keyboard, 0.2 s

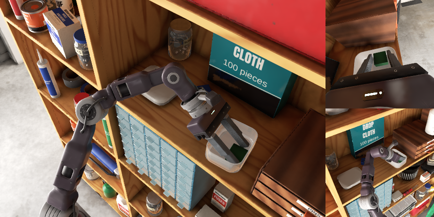R 180 693 436, 64 64 -43, -56 1 -83, 50. Camera 2027, -1 77 64, 100 2 0

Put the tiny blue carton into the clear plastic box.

> r22 w2
